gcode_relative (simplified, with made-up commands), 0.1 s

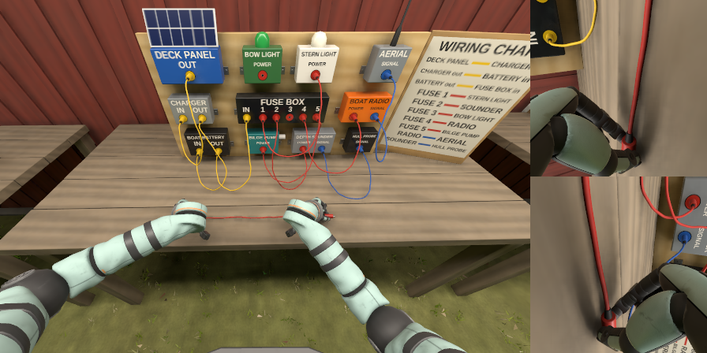R 528 -211 11, -4 -70 -71, 100 -5 0, 3, tips 13 28 104, 13 51 105, 6 37 56. L 523 307 11, -2 70 -71, -100 -3 0, 3, tips 13 -28 105, 13 -51 107, 6 -36 62. Base. Head 0 36. Camera 153 0 561, 72 0 -70, 0 -100 0

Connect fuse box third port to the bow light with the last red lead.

T1 G91 G1 X-0.1 Y0.3 Z1.5 A0.0 B0.0 C0.2 S0.0
T1 M100 (thumb) -0.5 1.0 -0.2
T1 M100 (middle) 0.0 0.0 -1.1
T2 G91 G1 X-0.1 Y-0.2 Z1.4 A0.0 B0.0 C-0.2 S0.0
T2 M100 (thumb) 0.9 -7.7 -2.9
T2 M100 (index) 1.5 7.0 -3.4
T2 M100 (middle) 0.0 0.0 -1.1
